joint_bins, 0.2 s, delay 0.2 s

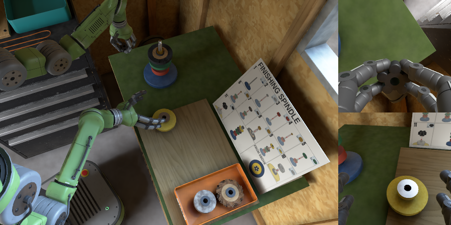R joints -34 -42 61 83 120 65 -59, 531 -64 121, 86 -9 -50, -10 -99 0, 126, tips 18 -71 147, 18 71 147, -18 70 147, -18 -70 147. L joints 9 38 11 57 131 134 66, 631 287 75, 0 0 -100, -57 82 0, 10, tips 19 13 145, 18 -13 146, -18 -22 147, -18 23 146. Torso joints 742. Base. Camera 283 -482 1073, 28 34 -90, 80 -60 2

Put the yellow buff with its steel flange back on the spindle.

128 127 127 128 128 127 129 255 128 128 128 128 128 128 128 128 128 128 128 128 128 128 128 128 128 128 128 0 128 128 128 128 128 128 128 128 128 128 128 128 128 128 128 128
